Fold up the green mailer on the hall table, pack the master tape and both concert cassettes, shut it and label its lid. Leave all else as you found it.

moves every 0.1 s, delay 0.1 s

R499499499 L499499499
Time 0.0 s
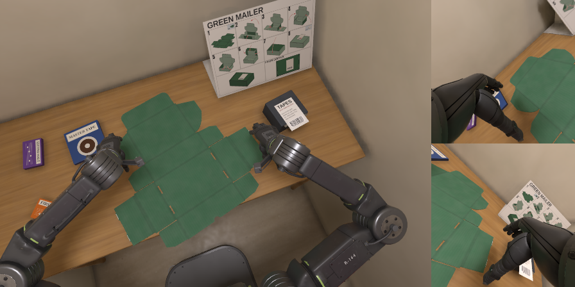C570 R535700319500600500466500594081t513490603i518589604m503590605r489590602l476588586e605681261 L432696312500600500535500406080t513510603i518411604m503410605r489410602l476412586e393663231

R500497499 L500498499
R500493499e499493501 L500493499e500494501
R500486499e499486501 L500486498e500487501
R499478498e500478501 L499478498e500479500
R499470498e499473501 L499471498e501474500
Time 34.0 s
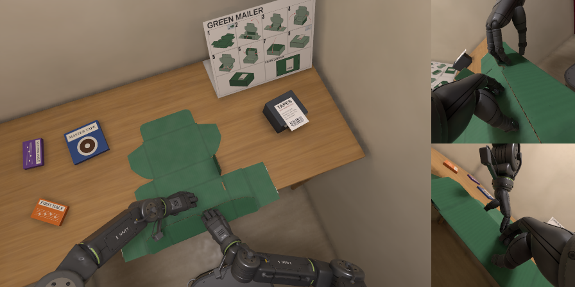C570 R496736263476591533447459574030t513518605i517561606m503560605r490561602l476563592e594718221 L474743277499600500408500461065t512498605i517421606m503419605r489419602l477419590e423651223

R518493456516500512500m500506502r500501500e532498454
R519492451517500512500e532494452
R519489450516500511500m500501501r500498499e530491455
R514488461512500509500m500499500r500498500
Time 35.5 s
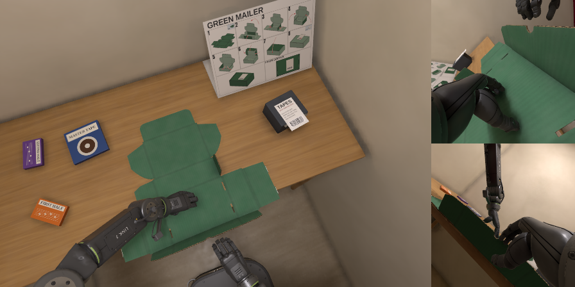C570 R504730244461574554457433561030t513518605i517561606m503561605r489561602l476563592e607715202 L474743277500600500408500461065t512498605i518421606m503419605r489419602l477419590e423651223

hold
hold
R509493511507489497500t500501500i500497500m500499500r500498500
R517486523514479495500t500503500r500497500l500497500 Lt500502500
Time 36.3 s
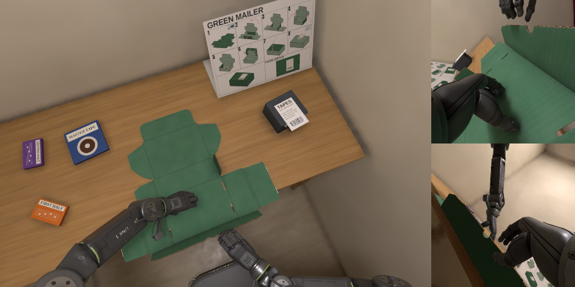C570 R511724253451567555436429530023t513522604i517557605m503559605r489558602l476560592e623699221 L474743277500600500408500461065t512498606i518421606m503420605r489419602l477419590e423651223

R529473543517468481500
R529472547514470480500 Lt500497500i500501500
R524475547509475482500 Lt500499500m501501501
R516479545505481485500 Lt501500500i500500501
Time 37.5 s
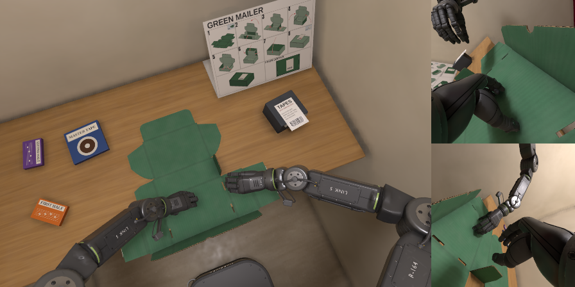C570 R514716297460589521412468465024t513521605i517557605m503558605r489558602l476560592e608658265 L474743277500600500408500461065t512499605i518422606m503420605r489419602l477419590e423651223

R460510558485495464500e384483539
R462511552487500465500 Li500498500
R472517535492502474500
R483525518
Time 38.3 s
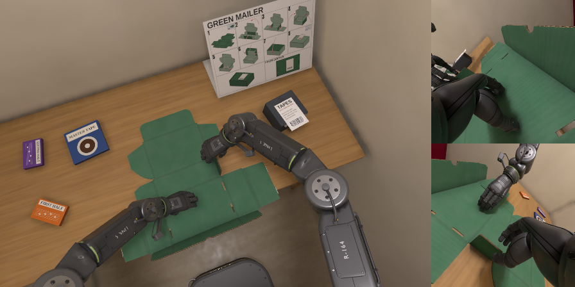C570 R502729318503600501407503463022t513522605i517556605m503556605r489557602l477559592e564661275 L474743277500600500408500461065t513498605i518421606m503420605r489419602l477419590e423650223

Rt500505500i500495500m500495500r500494500l500494500 Li500499500
Rt500505500i500495500m500495500r500494500l500494500 Lt500501500
R500501499t500505500i500495500m500495500r500494500l500494500
Rt500505500i500495500m500494500r500494500l500494499
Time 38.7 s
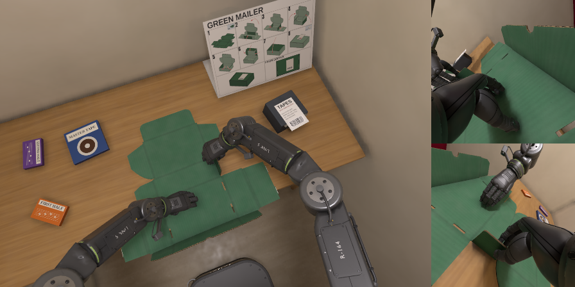C570 R501732318503600501407504463009t513529605i517550605m503550605r489549603l477551592e564661275 L474743277500600500408500461065t513498605i518421606m503420605r489419602l477419590e423650223

Rt500505500i500495500m500494500r500494500l500494499 Li500500499
Rt500506500i500495500m500494500 Lt500499500i500501500m500501501
Rt500503499i500498499m500499499r500496499l500496500
Rt501508496i500497498m500499498
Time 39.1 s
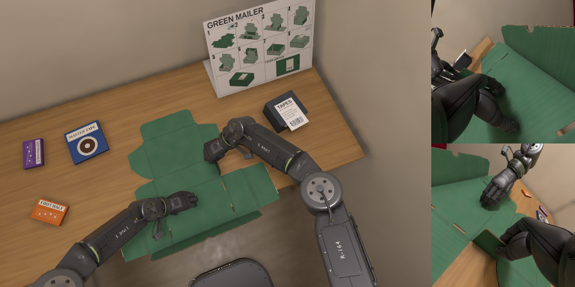C570 R501732318503600501407504463001t513532605i518545606m503545606r489544603l477545591e564662275 L474743277499600500408500461065t512499605i518421605m503420604r489419602l477419590e423650223

Rt501514494i500496497m501498497 Lt500501500i500499500
Rt501515494i500495498m501497498
Rt501513495r501497499 Lm500500501
Rm500496499 Lt500502500
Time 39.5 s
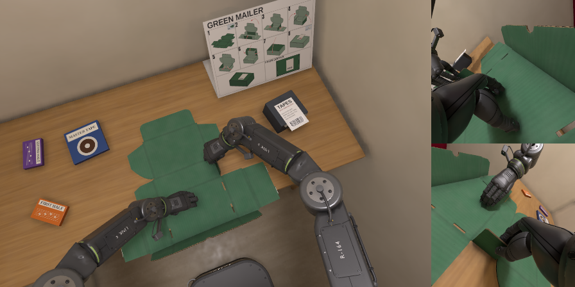C570 R501732318503600501407504463000t513533604i518545605m504545605r489543603l477542592e564662275 L474743277500600500408500461065t512499605i518421606m503420605r489419602l477419590e423650223

Ri499494498 Lt500502499
hold
hold
hold
hold
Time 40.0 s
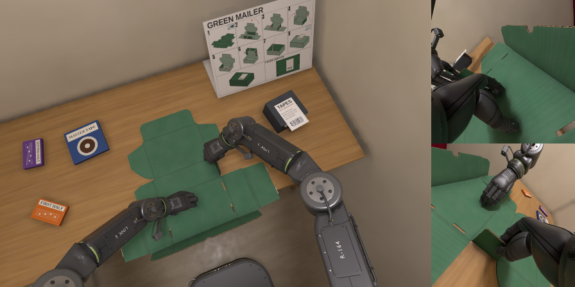C570 R501732318503600501407504463000t513533604i518545605m503545605r489543603l477542592e564662275 L474743277500600500408500462066t512499605i518421605m503419604r489419602l477419590e423650223

hold
hold
Lt500502500
R500499499
hold
hold
Rr501496498
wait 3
Re497497500
hold
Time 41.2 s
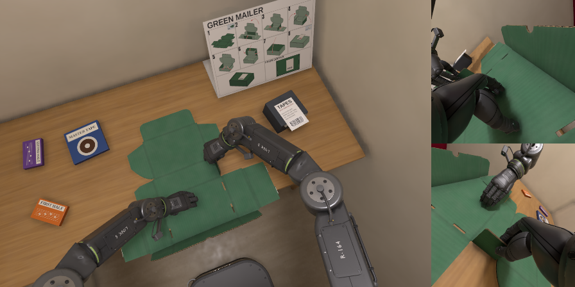C570 R501732317503600501407504463000t513533604i518544605m503545605r489542602l477542592e564661275 L474743277500600500408500461066t512499605i518421605m503420604r489419602l477419590e423650223

R503497495504500502500e511488504
R506493489510500506500
R511490481515500509500
R514488473518500511500
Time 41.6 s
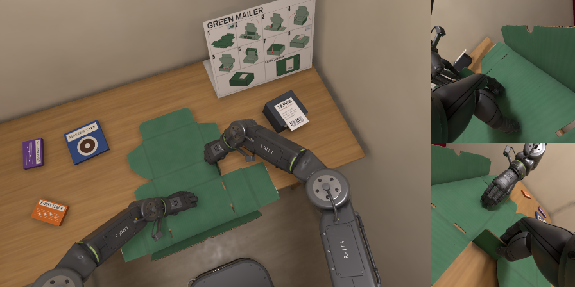C570 R502731316500600507407503463000t513533604i518544605m503545605r489542602l477542592e567658275 L474743277500600500408500462066t512499605i518421605m503420604r489419602l477419590e423650223

R515489468519499512500
R515492466519498512500
R513495465517498510500
R511499464513500506500
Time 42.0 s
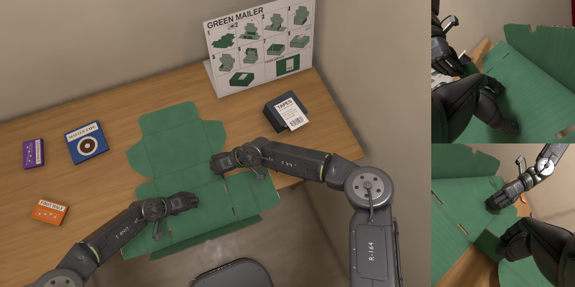C570 R506728308488595528407500463000t512533604i517544605m503544605r489542602l477542592e585650274 L474743276500600500407500462066t511499605i519421605m505419604r489419602l477419590e423651223

R510505465508501503500
R510510466t505514495i500496498m500498499
R510515469498502499500
R509520472492503497500t507514495
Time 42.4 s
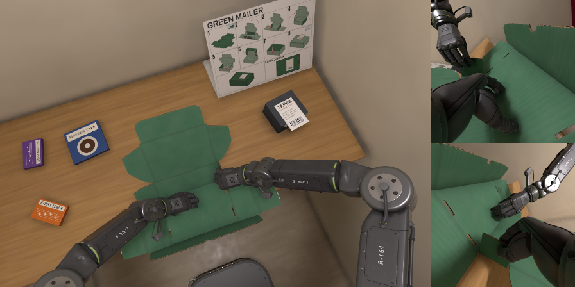C570 R509729298485591538407499463000t510533604i518544605m503544605r489543602l477542592e591643273 L474743276500600500407500462066t511498605i519420605m505419604r489419602l477419590e423651223

R507525477488503495500
R504529484486503494500
R500528489487506495500
R495520494491511498500
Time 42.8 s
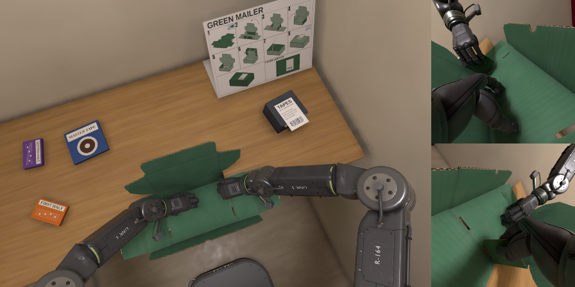C570 R512736291491596526406500467000t514534604i518545605m503544605r489543602l476543592e589644273 L474743276500600500407500462066t511498605i519420605m505419604r489419602l477419590e423651223

R491512496495515500500
R490507498498516501500
R490505499499516500500e477489503
R491505500499516499500e485499502
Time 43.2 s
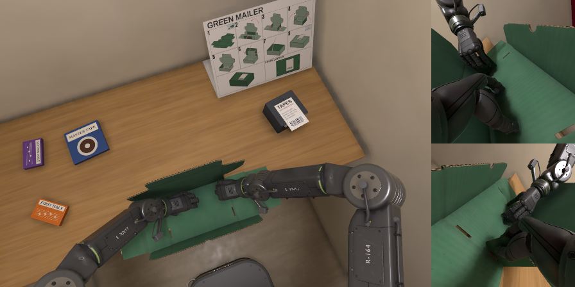C570 R509738290493597524402498482000t514534604i518545605m503544605r489542602l477543592e581640275 L474743276500600500407500462066t511499605i519420605m505419604r489419602l477419590e423651223

R491506500499519499500t502512496e490506502
R490507501498521498500e490509502
R489508501497522499500e488509502
R488509501497521499500e487511502
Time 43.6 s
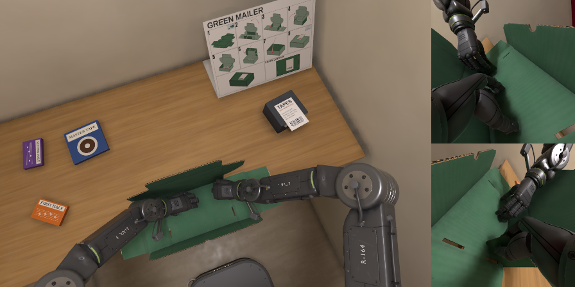C570 R506739290499597523400498502000t514534604i518545605m503544605r489542602l477542592e578641275 L474743276500600500407500462066t511499605i519420605m505419604r489419602l477419590e423651223

R488510501497520500500e487512502
R490513501499515500500e491516501
R493518501501510500500e496522502
R496519500503506496500e491518501 Le503502502
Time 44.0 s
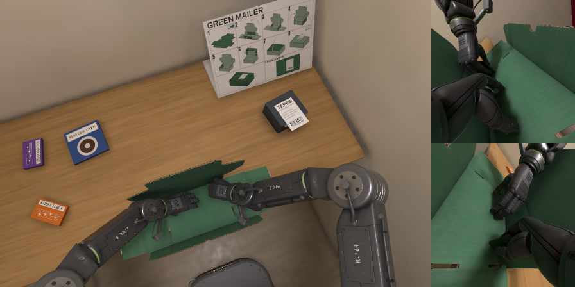C570 R504741290502598521402498519000t514534604i518545605m503544605r489542602l478542591e575642276 L474743276500600500407500462066t511499605i519420605m505419604r489419602l477419590e423651223

R496514500506505491500e478505501
R497509499507505486500e462491499
R497509499508505483500t500513495i499495498r500498499
R497509499508506482500
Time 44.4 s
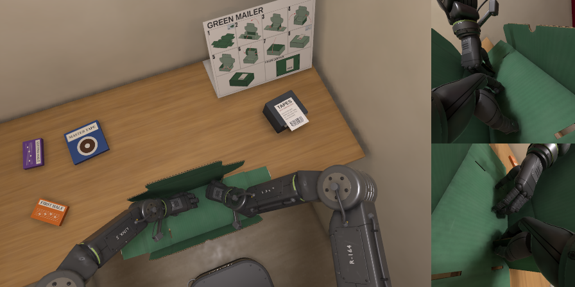C570 R502743290514595528404507526000t513533605i517544604m503543605r489541602l477542591e566642276 L474743276500600500407500462067t511499605i518420605m504418604r489419602l477419590e424651223

R498509499509506482500e452490493
R499508499509506482500e458498493
R499508499509506482500e463505493
R500508499507505485500e474509495
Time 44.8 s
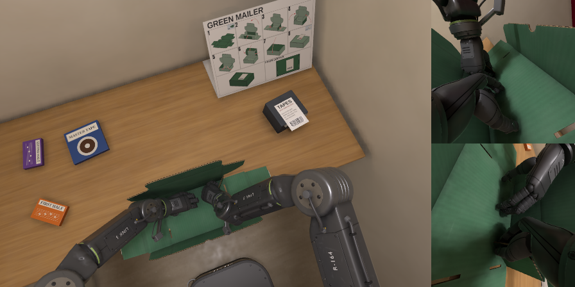C570 R502743290531589534408520533000t512532605i517543603m503543605r489541602l477542592e555639274 L474743276500600500407500462067t511498605i518420605m505418604r489419602l477419590e424651223

hold
R501507500502501494500
hold
R502507500
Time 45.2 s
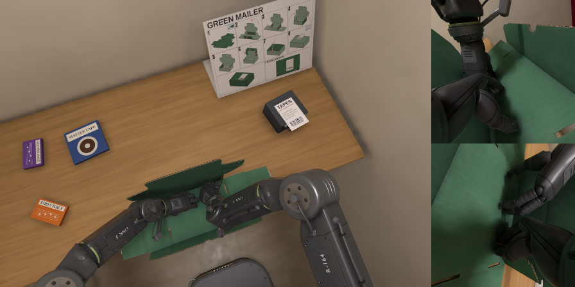C570 R502743290541583538411527537000t512531605i517542603m503543605r489540601l477542592e549640273 L474743276500600500407500462067t512498605i518420605m505418604r489419602l477419590e424650223

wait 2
L499502500t501503500i499500500r500499500
L499491500t501505500i499498500m498500501r500498500l500498499
L499480500t501507500i499497500m499498501r500496500l500496498
L500470500t500504500i500498500m499501500r501500500l500499499
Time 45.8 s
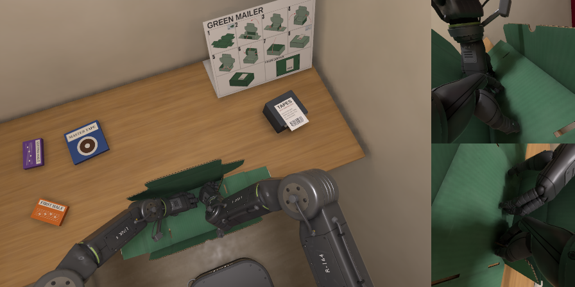C570 R502743290542583538411528537000t512531605i517542603m503543604r489540601l477542592e549640273 L473743276499600500407499462071t512502605i518418605m504418605r489418602l477419589e423648223

L495467497497493497500t500493500i500508500m500507500r500507500l500505502
L486471493492484491500t500489500i500512500m500512500r500512500l500505502
L476476489488475486500t500490500i500511500m500507501r500510500l499506502e471497473
L471479487485471482500t500498499i500504500m500505500r500505500
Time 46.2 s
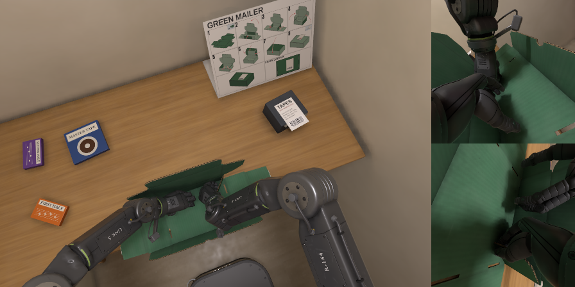C570 R502743290542583538411528537000t512531605i517542603m503542604r489540601l477542592e549640273 L471733275504600496411501454057t513496605i517426605m503426605r489426602l478425591e419642218

L469481486485469480500t500498500i500502500m500503500r500502500
L469482486485469479500t500500499m500501500
L468483486485469479500t500491500i500505500m500502500
L467484486485469478500t501482498i500510499m500505499
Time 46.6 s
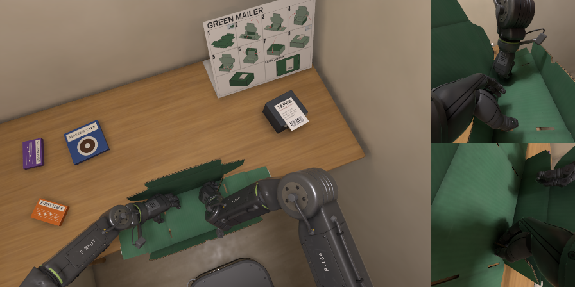C570 R502743290542582538411528537000t512531605i517542603m503542604r489540601l477542592e549640273 L462727270528595485433508426052t513494604i517430605m503429606r489429602l477430593e408643206

L466487487484470478500t500499500i500499500m500501500
L465491488484470478500m500499500e478516459
L463497490484470479500
L461503492483470480500
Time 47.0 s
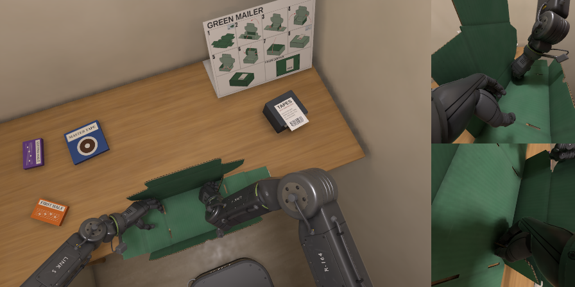C570 R502743290542582538411528537000t512531605i517542603m503542604r489540601l477542592e549640273 L453723267551584484459507409044t513488604i517432605m503430605r489429602l477430593e402645197

L460509494483470480500t500502500
L460514496482470480500
L461518498482470480500
L460521499482470481500l500498499
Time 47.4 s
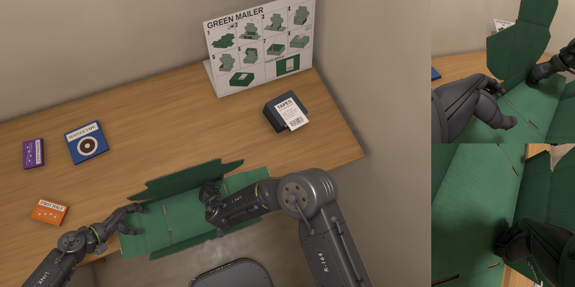C570 R502743290542582538411528537000t512531605i517542603m503542604r489540601l477542592e549640273 L440724265575565491495493400049t512492604i517430605m503429605r489429602l477429593e398652186

L470521507485475484500l500497499
L484519519
L504514527495491496500l499497499
L521509528498494499500
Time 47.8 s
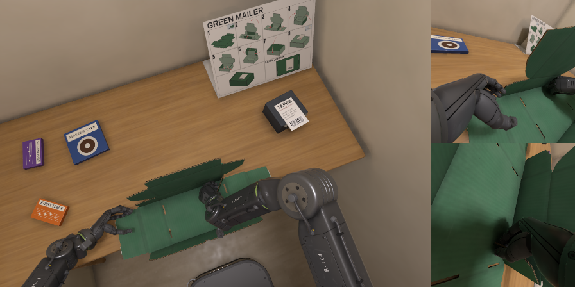C570 R502743290542582538411528537000t512531605i517542603m503542604r489540601l477542592e549640273 L431730268586551502517476404050t512492604i517430605m503429605r489429602l478430593e399657188

L531504514500495505500
L532501495502496513500
L527498482504498520500
L523498478505500524500
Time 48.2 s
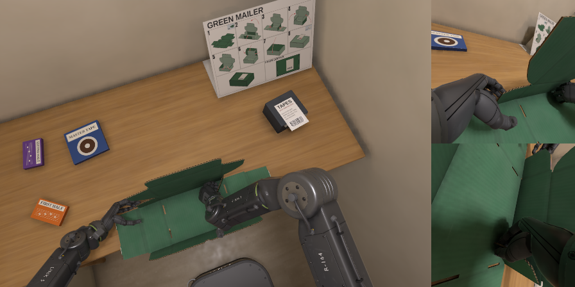C570 R502743290542582538411528537000t512531605i517542603m503542604r489540601l477542592e549640273 L439732272582557507523478405050t512492604i517429605m503429605r489429602l477430593e399655189

L520498481505503525500
L519498485505505526500
L518499488505506526500i501502500
L518499491505506525500e504484511
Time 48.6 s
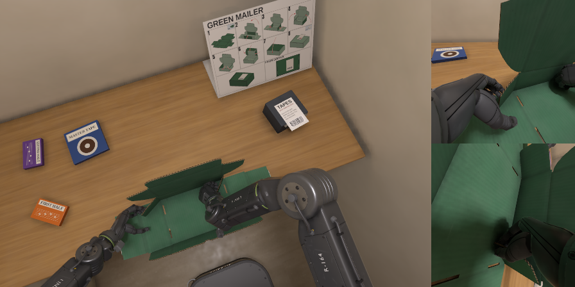C570 R502743290542582538412528537000t512531605i517542603m503542604r489540601l477542592e549640273 L444733266564576509526490404050t513492604i517428605m503429605r489429602l477430593e399648188

L519500492507506525500e504493510
L520500494508506524500e501506504
Re498505500 L522500495511507523500i500502500e500516501
L523501497512507522500e500524499
